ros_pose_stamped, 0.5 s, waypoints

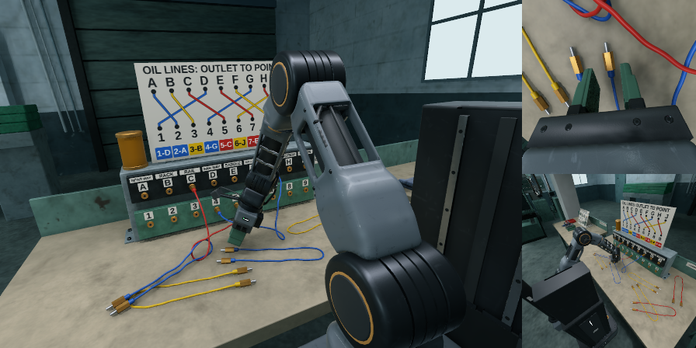R 98 -476 50, 40 -18 -90, -44 -90 -1, 31. Base. Camera 293 177 452, -38 -87 -30, -91 42 -5
pose: {position: {x: 0.0980, y: -0.4757, z: 0.0504}, orientation: {x: 0.948, y: -0.223, z: 0.220, w: 0.044}}
gripper: {position: 0.0307}
base: {forward: 0.0000, left: 0.0000, turn_left: 0.000}

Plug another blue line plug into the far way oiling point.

pose: {position: {x: 0.1127, y: -0.4834, z: 0.0204}, orientation: {x: 0.951, y: -0.216, z: 0.216, w: 0.042}}
base: {forward: -0.0001, left: 0.0000, turn_left: 0.000}
